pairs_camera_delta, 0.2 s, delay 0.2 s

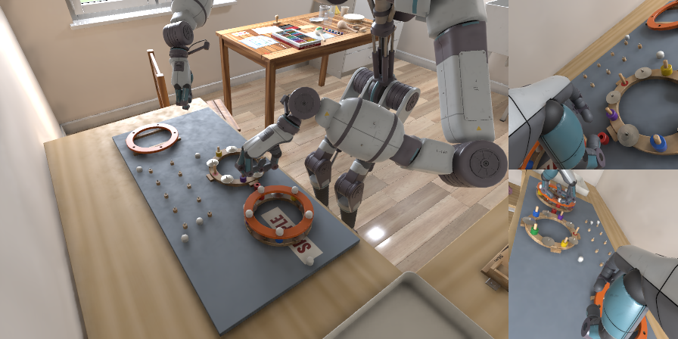R -250 -239 1135, 0 78 63, 0 63 -78, 13, tips 24 34 133, 26 82 135, 9 54 93. L 13 13 904, -1 77 64, 92 -25 32, 13, tips 24 -34 133, 26 -82 136, 9 -54 93. Base. Camera 1428, -1 -76 -64

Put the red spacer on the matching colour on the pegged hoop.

R: position x=+0 y=+0 z=+0 grip=+1 thumb thumb_x=+0 thumb_y=+0 thumb_z=+0 index index_x=+0 index_y=+0 index_z=+0 middle middle_x=+0 middle_y=+0 middle_z=+0 | L: position x=+1 y=+9 z=-1 rotation rx=-0.5 ry=-4.6 rz=-4.1 thumb thumb_x=+0 thumb_y=+0 thumb_z=+0 index index_x=+0 index_y=+0 index_z=+0 middle middle_x=+0 middle_y=+0 middle_z=+0 | base forward=+0 left=+0 turn_left=+0.0
